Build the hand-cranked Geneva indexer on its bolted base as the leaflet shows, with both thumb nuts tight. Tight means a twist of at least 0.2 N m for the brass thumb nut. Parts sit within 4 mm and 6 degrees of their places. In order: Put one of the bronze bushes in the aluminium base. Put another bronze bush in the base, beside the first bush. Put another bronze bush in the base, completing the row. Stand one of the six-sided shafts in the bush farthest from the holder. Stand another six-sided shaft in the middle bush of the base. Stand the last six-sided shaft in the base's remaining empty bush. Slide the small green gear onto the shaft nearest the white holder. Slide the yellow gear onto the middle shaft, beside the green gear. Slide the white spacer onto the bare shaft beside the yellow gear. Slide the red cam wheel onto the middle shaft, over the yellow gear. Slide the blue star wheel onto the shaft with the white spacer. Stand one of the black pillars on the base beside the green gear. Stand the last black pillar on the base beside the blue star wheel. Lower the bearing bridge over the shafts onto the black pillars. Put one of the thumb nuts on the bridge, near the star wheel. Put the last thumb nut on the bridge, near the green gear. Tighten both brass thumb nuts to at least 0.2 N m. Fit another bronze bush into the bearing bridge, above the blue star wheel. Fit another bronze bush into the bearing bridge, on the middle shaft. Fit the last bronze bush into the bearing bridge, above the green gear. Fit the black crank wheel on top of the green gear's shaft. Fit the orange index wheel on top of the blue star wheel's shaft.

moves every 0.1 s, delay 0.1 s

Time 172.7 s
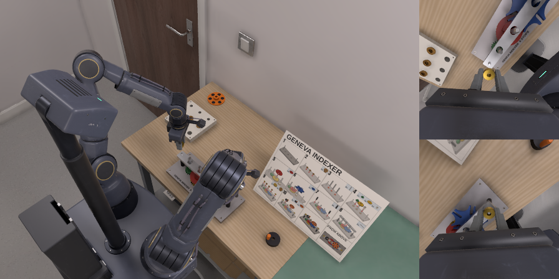C552 R521799413501600500507500400025e510681362 L475786462500600500473500404026e409685463

L500514499
L499511499
L499510499
L499509499
L500508500
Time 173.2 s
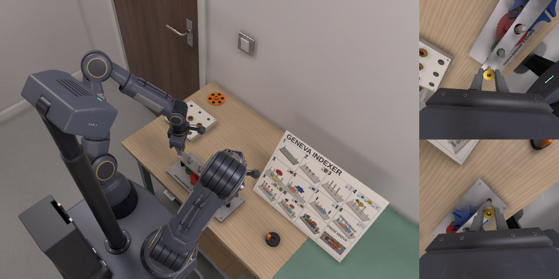C552 R521799413501600500507500400025e510681362 L475794461500600500473500404026e413687467

L500506500
L500505500
L499505499
L499504499
L499503499
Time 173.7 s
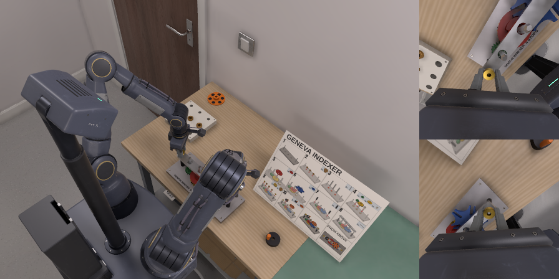C552 R521799413501600500507500400025e510681362 L475798461500600500473500404026e415689469

hold
hold
R499499499500512500500 L499500500500523500500
R499499499500525501500 L499500500500545500500
R499499499500531501500 L499500500500556500500
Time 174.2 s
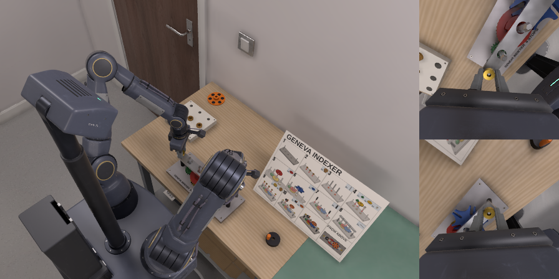C552 R521799413501600500502500400025e510681362 L475799461500600500462500407026e416689469

R499499499500532500500 L499500500501556500500
R499499499500532500500 L499500500501557500500e494511514
R499499499500532500500 L499500500500558500500
R499499499500532500500 L499500500500558500500
R499499499500532500500 L499500500500557500500
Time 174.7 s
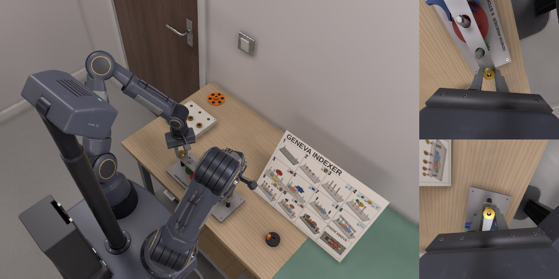C552 R521799413500600500449500414025e506680364 L475799461500600500402500483026e413694476

R499499499500532500500 L499500500500556500500
R499499499500532500500 L500500500500557500500
R499499498500532500500 L500500500500556500500e496515515
R499499498500532500500 L500500500500556500500
R499499498500531500500 L500500500500555499500
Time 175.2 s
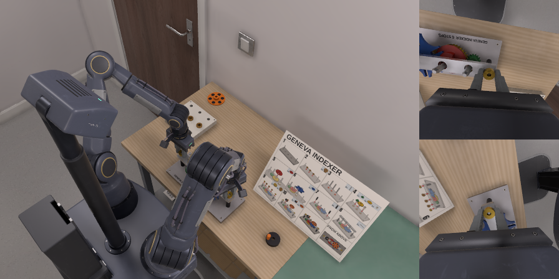C552 R521799413500600500411501455025e502679367 L474799461500600500434500575026e411700482

R499499498500528500510 L500500500500551499510
R499499498500518500509 L500500500500534500508
R499499498500509500500 L500500500500515500500
hold
L500500499
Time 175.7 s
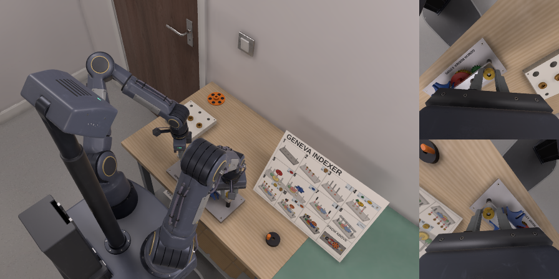C552 R521799413500600500400500493035e499679369 L474799461500600500498500600029e409705486

hold
hold
hold
hold
R499500500500477500500 L500499499500477500500
R499500500500454500500 L500499499500454500500e503490492
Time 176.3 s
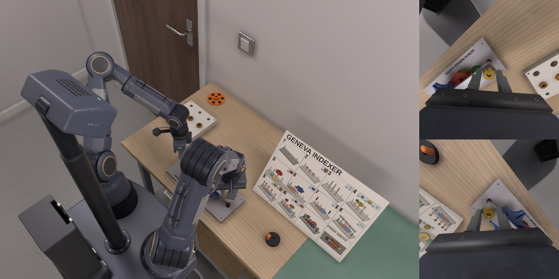C552 R521799413501600500400501491034e498679369 L475799461500600500496500600034e409705486

R500499499500443500500 L500499499501443500500
R500499499500442500500 L499499499501442500500
R500499499500442500500 L499499499500442500500
R500499499500442500500 L499500499500441499500
R500499499500442500500 L500500499500442499500e504490490
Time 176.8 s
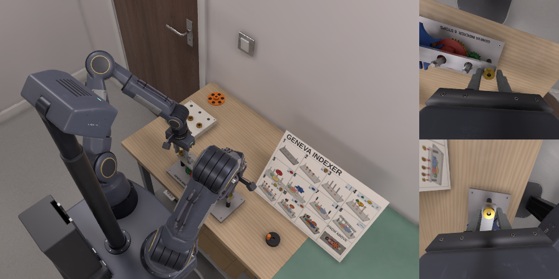C552 R521799413500600500455500411034e506680365 L475799461500600500413500549034e411698480

R499500499500441500500 L500499499500442500500
R499500499500442500500 L500499500500442500500
R500499499500442500500 L500499500500442500500
R500499499500442500500 L499499499500442500500
R500499500500442499500e515507492 L499499499500441500500
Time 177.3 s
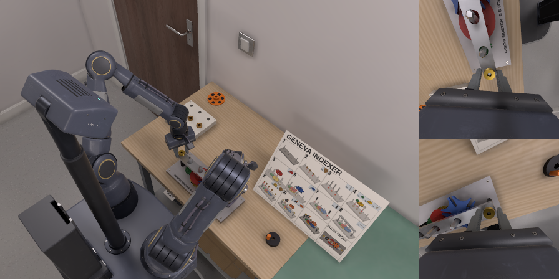C552 R521799413500600500555500417034e512682360 L475799461500600500414500449034e414693474

R499500500500442499500 L499499499500441500500
R499500499500443500500 L499499499500443500500
R499500499500441500500 L500499499500442500500e505494491
R500499499500442500500 L500499499500442500500
R500499499500441499500 L499499500500441500500
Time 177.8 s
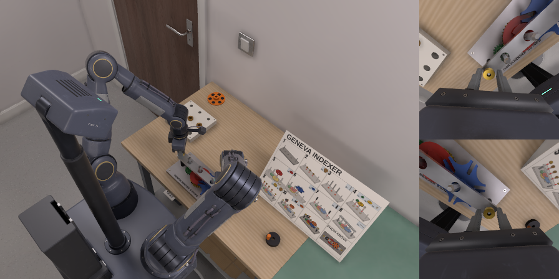C552 R521799413500600501600500505034e519685356 L475799461500600500500500400034e416688468

R500499500500441499500 L499499500500441499500
R499500499500441499500 L499499499500442499500
R499499499500443500500 L499500499500443500500
R499499499499443500500 L499500499500443500500
R500499500500443499500 L500499499500442500500
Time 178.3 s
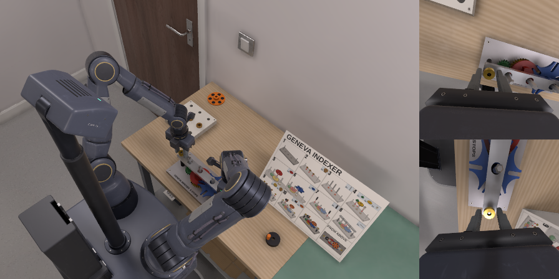C552 R521799413500600500545500589034e525689353 L475799461500600500587500450034e419685461

R500500500500442499500 L500499499500442500500
R500500499500441500500 L499499500500441500500e506496491
R499499499500442500500 L499499500500442499500
R499499499500442500500 L499499500500442499500
R499499499500443500500 L499500499500443500500
